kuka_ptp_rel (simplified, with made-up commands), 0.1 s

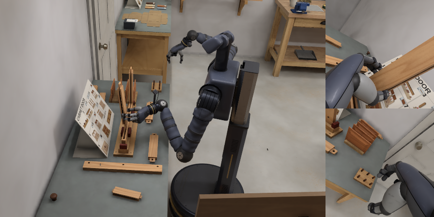R joints 121 101 -100 126 90 -74 12, 400 -400 238, 0 1 -100, 97 24 0, 65, tips 15 7 125, 24 86 126, 6 87 126, -10 40 66, -22 39 59. L joints 11 18 -29 129 -62 -94 137, 511 282 210, 97 19 -13, 19 -98 -5, 42, tips 14 -17 124, 24 -74 125, 6 -74 125, -10 -43 56, -22 -42 51. Torso joints 632. Base. Camera -58 1660 1268, 21 -80 -56, -96 -28 5

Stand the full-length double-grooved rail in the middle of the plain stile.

R: GRIP(64.5)
L: PTP_REL {A1 1.64, A2 -3.37, A3 -2.88, A4 -3.76, A5 -4.11, A6 -1.16, A7 2.08}
L: GRIP(26.6)
